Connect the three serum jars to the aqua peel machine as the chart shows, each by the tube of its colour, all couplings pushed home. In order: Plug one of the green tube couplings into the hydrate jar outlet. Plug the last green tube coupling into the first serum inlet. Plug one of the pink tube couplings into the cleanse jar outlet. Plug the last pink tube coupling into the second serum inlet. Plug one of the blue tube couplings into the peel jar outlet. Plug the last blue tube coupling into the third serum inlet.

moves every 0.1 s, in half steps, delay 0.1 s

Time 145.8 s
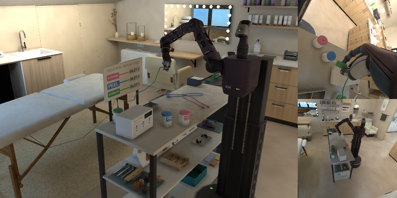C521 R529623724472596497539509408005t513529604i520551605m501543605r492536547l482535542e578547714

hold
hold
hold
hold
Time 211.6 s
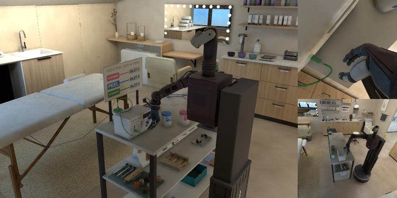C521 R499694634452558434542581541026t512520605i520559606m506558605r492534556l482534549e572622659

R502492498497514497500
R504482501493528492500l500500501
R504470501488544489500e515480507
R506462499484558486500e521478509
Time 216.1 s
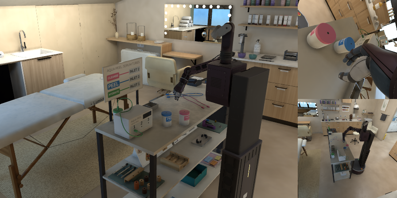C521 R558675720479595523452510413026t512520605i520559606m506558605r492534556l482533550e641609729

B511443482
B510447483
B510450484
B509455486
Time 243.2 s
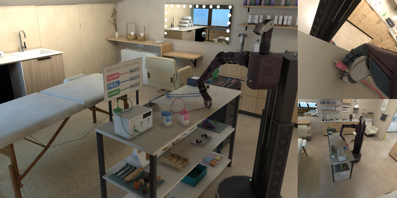C521 R619712763500600500546500411026t512520604i520558605m505559605r491534555l482533550e648619792

R500502498
R501504496t501504500i499497500m500498500
Rt500503500i500495500m500495500
Rt500503500i500495500
R500498498t500503500i500495500m500495500
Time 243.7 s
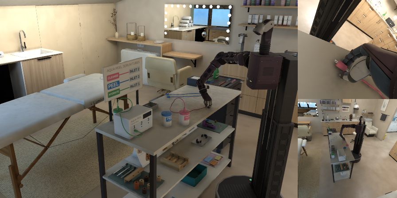C521 R619712762500600500546500411018t513523604i520554605m505555605r491534555l482533550e647619792

Ri500495500m500495500
Rt500503501i500495500m500495500
Rt500503501i500494500m500495500
Rt500499500i500499500m500495500
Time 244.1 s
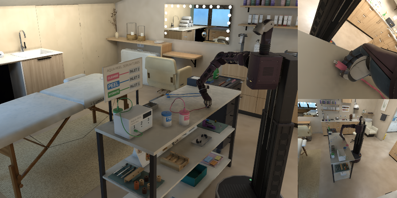C521 R619712762500600500546500411012t513525605i520550606m505549605r491534555l482533550e647619792

Rm500495500
Rm500495500
Rt501508499i499496499m500499499
Rt501515496i499492497m499497497r500500498l500501498
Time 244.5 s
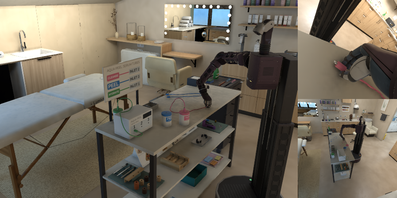C521 R619712762500600500546500411010t513525605i520549606m506546606r491534555l482533550e647619792

Rt501518495i499491497m499496497l501500498
Rt501515495m499494497r500500498
Rr500500498l501501498
Rr500500498l501500498
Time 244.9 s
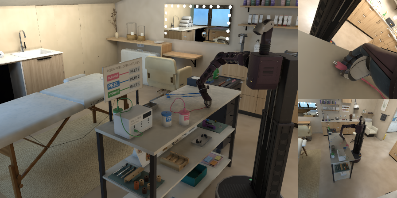C521 R619712762500600500546500411008t512526604i521548605m505547605r491534553l482533547e647619792

Rr500500498
Rr500500498l500500498
R500496498
R500490498r500500498l500500498
R500474498
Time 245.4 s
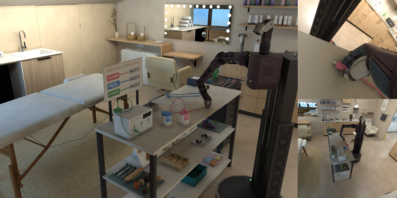C521 R619711762500600500546500411008t512526604i521548605m505547605r492534550l482533545e648618792

R500454498r500501498l500501498
R500434498
R502418498
R502428498t502516495r500501499l500501499
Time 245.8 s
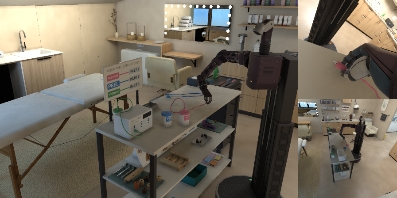C521 R619699762500600500546500411008t512526604i521548605m505547605r492535548l482534543e654613795

R500460498t502517494i497491496m500492496r500501499
Rt503519493i497490496
Rt502515495i498492497m500494497r500501499
hold
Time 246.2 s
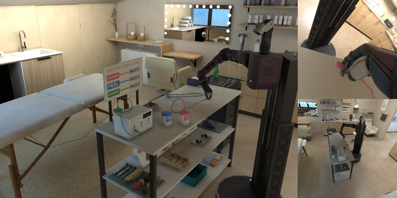C521 R619695762500600500546500411008t512527604i520548605m505547605r492536547l482535543e656612796

hold
R496496489496508499500
R488494479492516500500
R475490462484530501500
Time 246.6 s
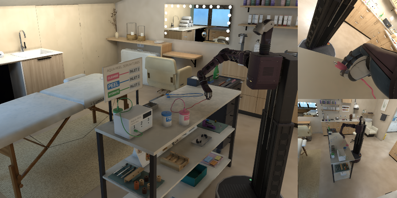C521 R618694761500600497541497409008t512527604i520548605m505547605r492536547l482535542e656612796

R466486450478542499500
R460484438472552498500m499493497
R455482431467556499500t502517494i498491497
R454482427465560501500t503519493i498490496m499492496
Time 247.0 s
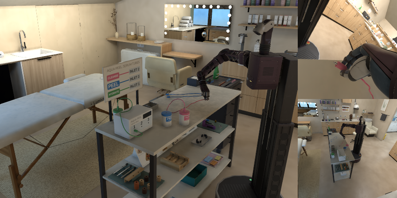C521 R609691747497597477506477403008t512527604i520548606m505547605r492536547l482535542e656613796

R453482424465562501500t503520493i498489496m500491495
R456484427468562497500
R457486432471562494500
R464492437477562485500
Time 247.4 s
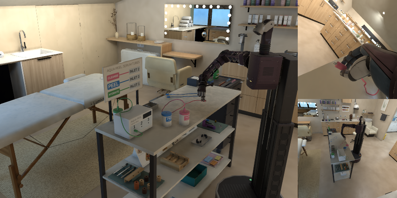C521 R601688734487592462471460413008t512527604i521547605m506547605r492536547l482535542e656616796

R469496444482562478500
R472500449485560472500
R476504452488560469500
R477506452489560465500
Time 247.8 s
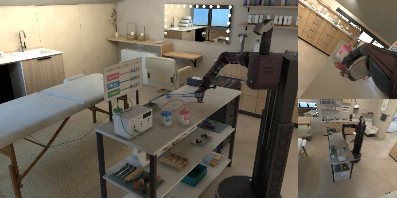C521 R594688723488590458428463442008t512527604i521547605m507546605r492536547l482535542e655621795

R481506453489560463500
R487504456489556463500
R498504461490550461500
R520504465488542459500
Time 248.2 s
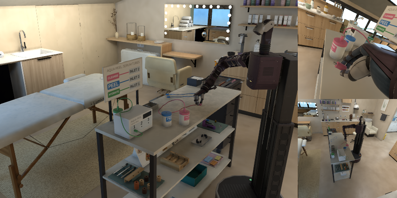C521 R593689715496589454405483475008t512527604i521547605m507547605r492536547l482535542e654630792

R546506469487534454500
R569506476486526450500
R584508479485520448500t502515495i497492497m498493497
R590508480483516447500t502516495
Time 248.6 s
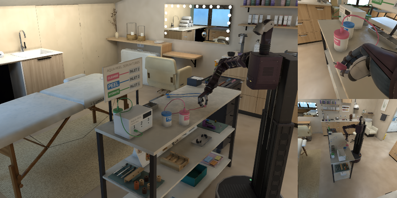C521 R605690711514583446401511492008t512526604i521547605m506547605r492536547l482535542e654631792

R592508481483514447500t503518494i497491497m498492497
R585508483484514450500t503520493i498489496m499491496
R577508486485512454500t503521493m500490495
R558506488489510467500
